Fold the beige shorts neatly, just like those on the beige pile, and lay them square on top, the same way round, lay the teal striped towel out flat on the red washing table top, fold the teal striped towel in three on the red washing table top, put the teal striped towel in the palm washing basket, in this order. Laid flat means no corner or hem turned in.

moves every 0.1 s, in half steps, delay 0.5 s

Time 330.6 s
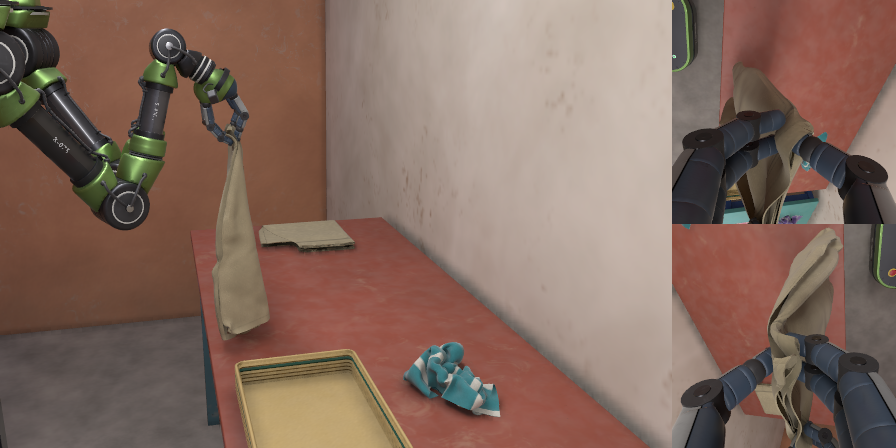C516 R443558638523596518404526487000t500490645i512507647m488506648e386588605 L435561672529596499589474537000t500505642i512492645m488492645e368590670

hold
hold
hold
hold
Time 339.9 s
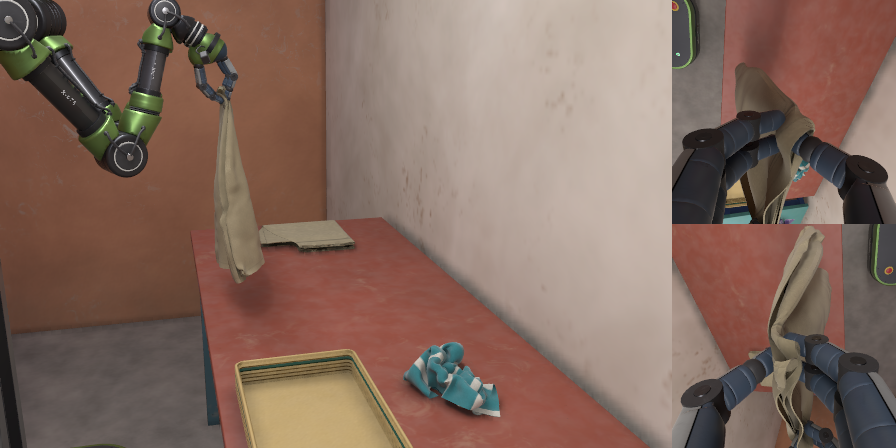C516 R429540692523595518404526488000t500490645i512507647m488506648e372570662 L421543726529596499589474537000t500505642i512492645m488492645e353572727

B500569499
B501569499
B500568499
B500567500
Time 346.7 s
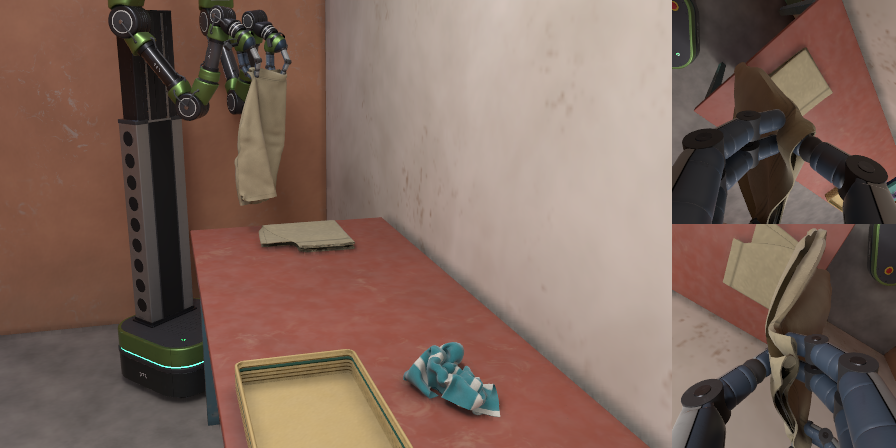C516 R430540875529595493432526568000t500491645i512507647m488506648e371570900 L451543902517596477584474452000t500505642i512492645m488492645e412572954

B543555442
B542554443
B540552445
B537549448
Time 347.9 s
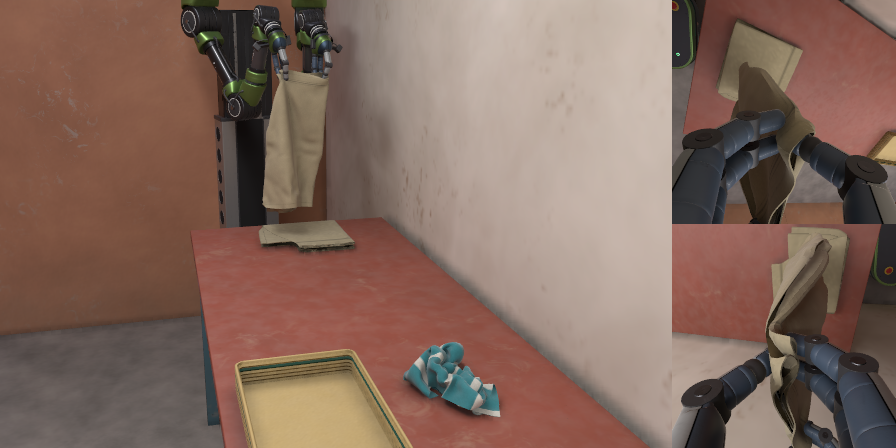C516 R457540846522596480472526592000t500491645i512507647m488506648e414570896 L489543859503596472551474418000t500505642i512492645m488492645e475572925

B504506494
hold
hold
hold
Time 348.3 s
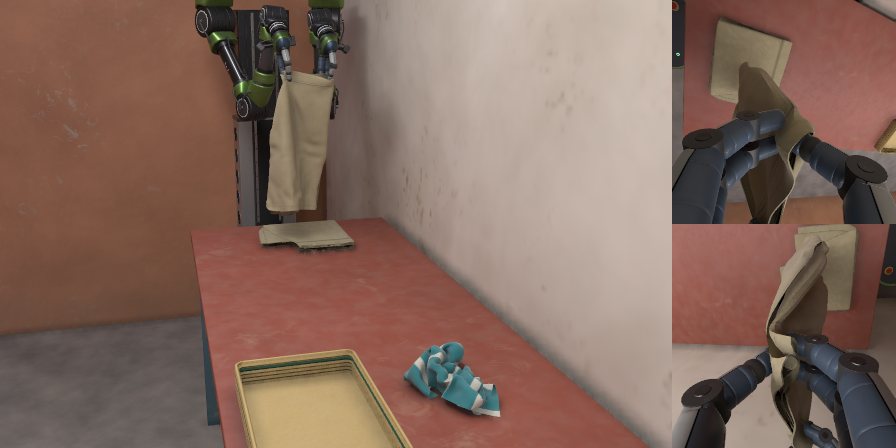C516 R461540838520596478481526595000t500491645i512507647m488506648e423570893 L494543849501596471543474414000t500505642i512492645m488492645e486572916

hold
hold
hold
hold
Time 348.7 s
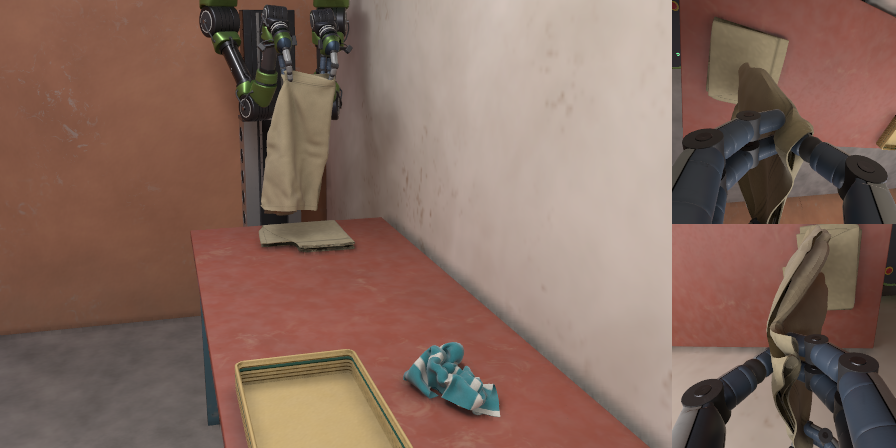C516 R461540837519596477483526595000t500491645i512507647m488506648e425570892 L494543846500596471541474413000t500505642i512492645m488492645e489572913

hold
hold
hold
R498498502
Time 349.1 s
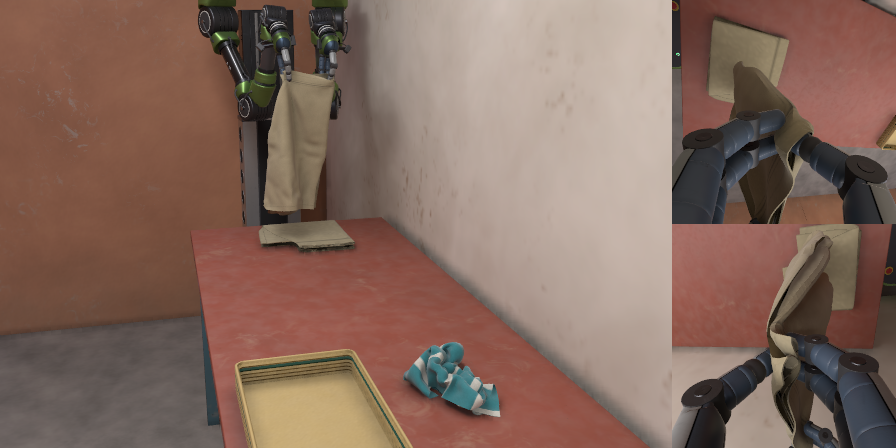C516 R460540837519596477483526595000t500491645i512507647m488506648e425570892 L494543846500596471541474413000t500505642i512492645m488492645e489572913

hold
hold
hold
hold
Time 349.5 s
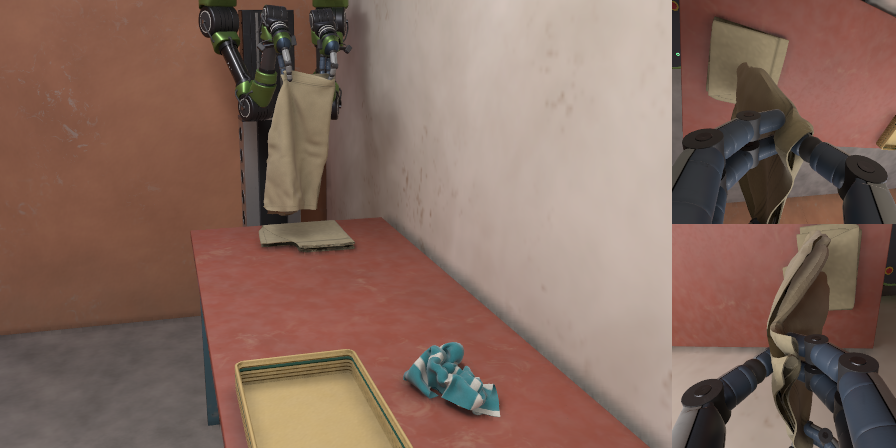C516 R461540837519596477483526595000t500491645i512507647m488506648e425570892 L494543846500596471541474413000t500505642i512492645m488492645e489572913

hold
hold
hold
hold
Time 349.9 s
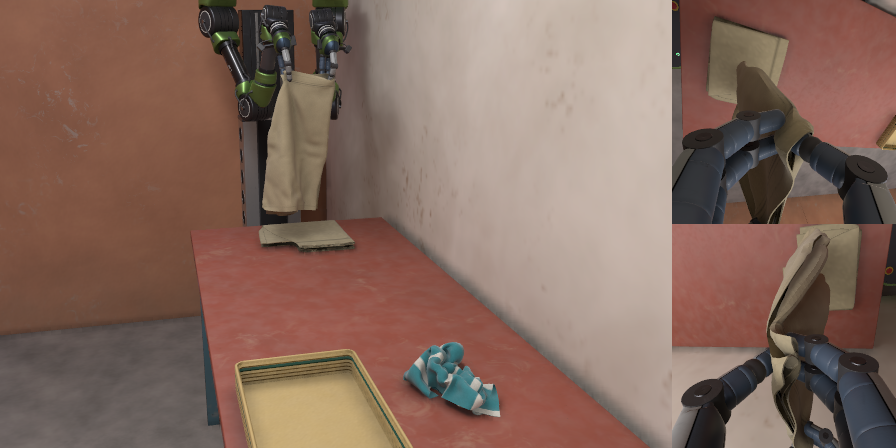C516 R461540836519596477483526595000t500491645i512507647m488506648e425570892 L494543846500596471541474413000t500505642i512492645m488492645e489572913

hold
hold
hold
hold
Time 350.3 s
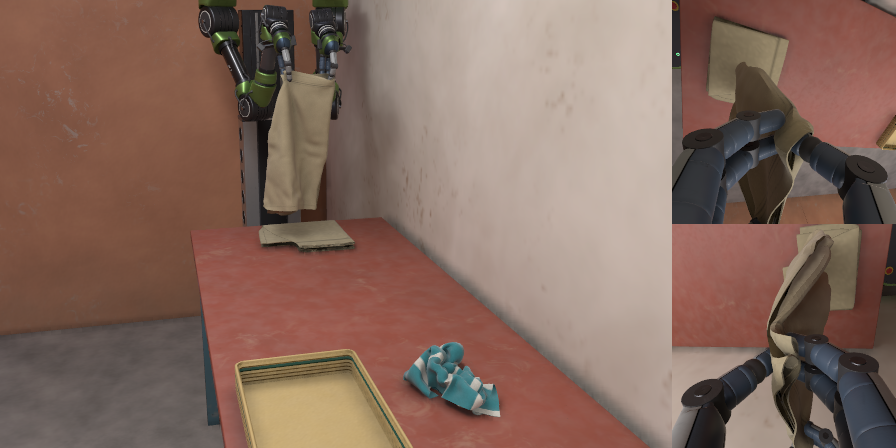C516 R461540837519596477483526595000t500491645i512507647m488506648e425570892 L494543846500596471541474413000t500505642i512492645m488492645e489572913

hold
hold
hold
hold
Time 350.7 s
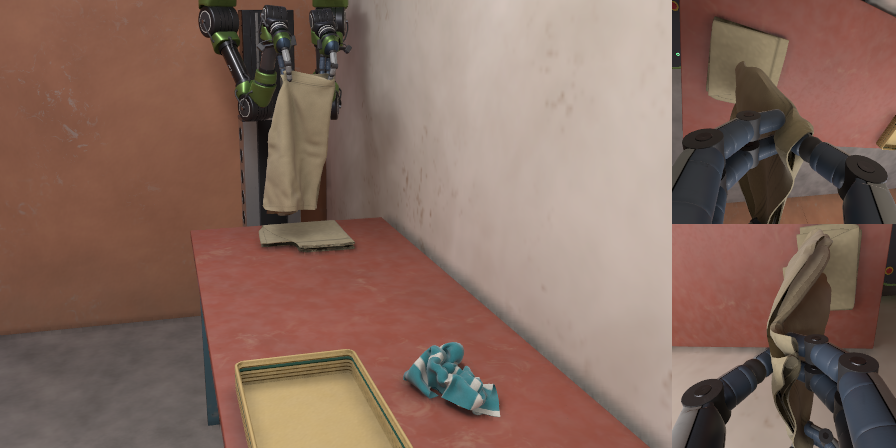C516 R461540837519596477483526595000t500491645i512507647m488506648e425570892 L494543846500596471541474413000t500505642i512492645m488492645e489572913

hold
hold
hold
hold
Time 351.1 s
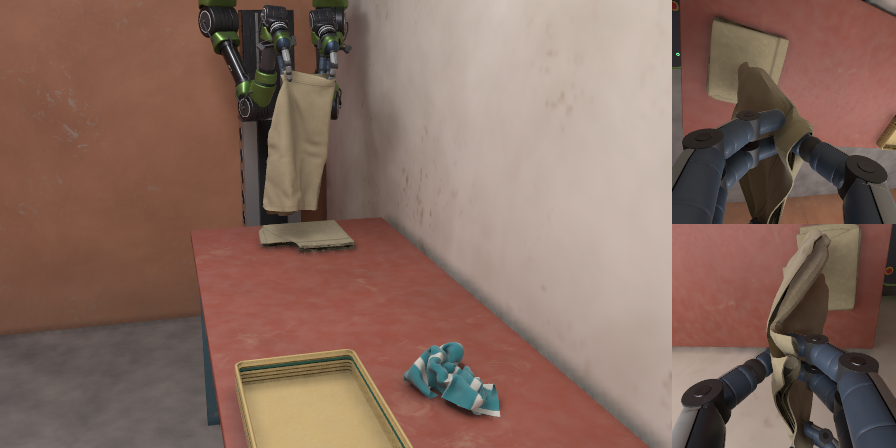C516 R461540837519596477483526595000t500491645i512507647m488506648e425570892 L494543846500596471541474413000t500505642i512492645m488492645e489572913

hold
hold
hold
hold
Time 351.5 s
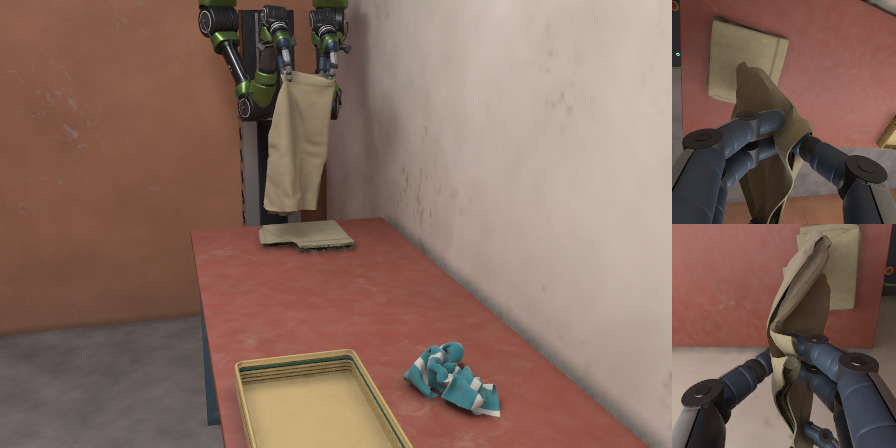C516 R461540837519596477483526595000t500491645i512507647m488506648e425570892 L494543846500596471541474413000t500505642i512492645m488492645e489572913

hold
hold
hold
hold
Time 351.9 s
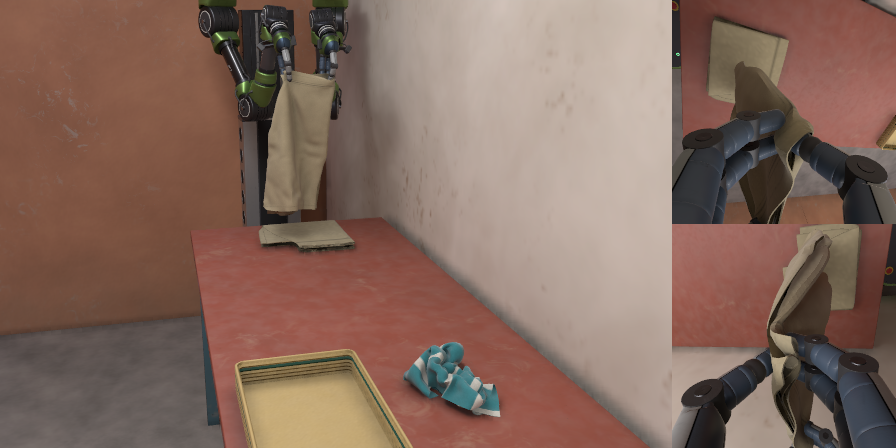C516 R461540837519596477483526595000t500491645i512507647m488506648e425570892 L494543846500596471541474413000t500505642i512492645m488492645e489572913

hold
hold
hold
hold
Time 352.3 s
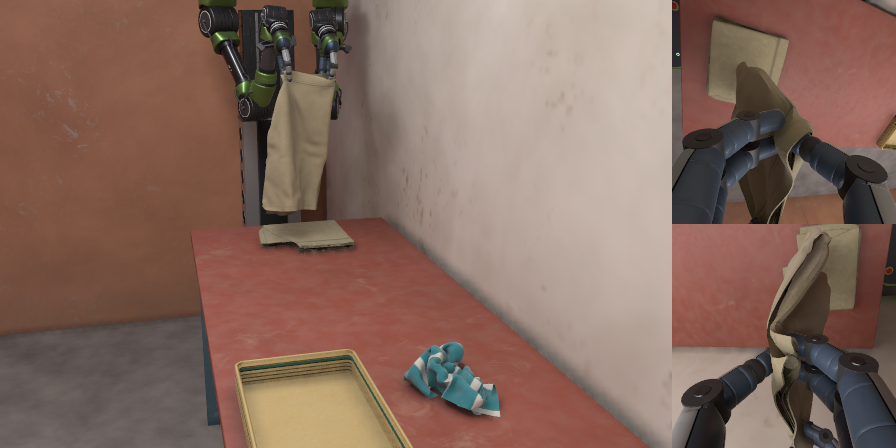C516 R461540837519596477483526595000t500491645i512507647m488506648e425570892 L494543846500596471541474413000t500505642i512492645m488492645e489572913

hold
hold
hold
hold
